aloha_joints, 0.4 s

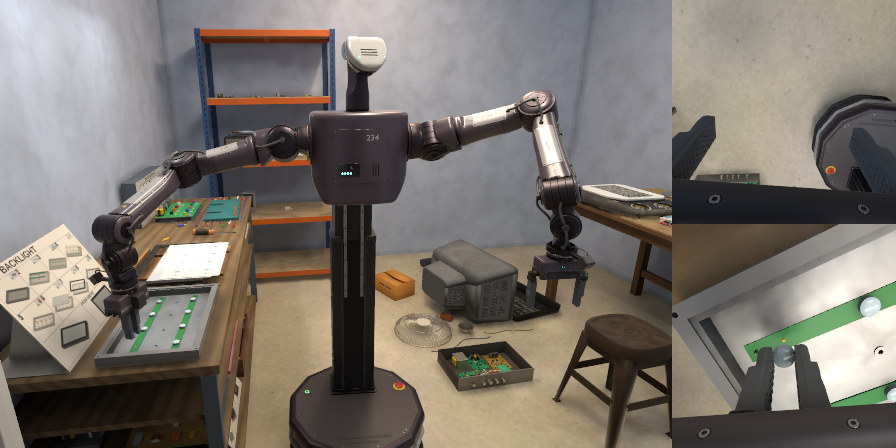R joints 17 79 -35 64 -69 -2 -6, 353 -628 818, 0 0 -100, -96 27 0, 16. L joints -49 122 13 96 -48 16 119, 439 455 897, 0 0 -100, 0 -100 0, 110. Torso joints 765. Base. Camera 1389 -158 1418, -95 6 -30, 7 100 -1
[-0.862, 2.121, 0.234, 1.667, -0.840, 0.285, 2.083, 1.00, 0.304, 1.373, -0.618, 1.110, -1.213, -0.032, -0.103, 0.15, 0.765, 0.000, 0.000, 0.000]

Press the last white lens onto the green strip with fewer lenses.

[-0.862, 2.121, 0.234, 1.667, -0.841, 0.284, 2.083, 1.00, 0.306, 1.359, -0.622, 1.095, -1.204, -0.038, -0.112, 0.07, 0.765, 0.000, 0.000, 0.000]
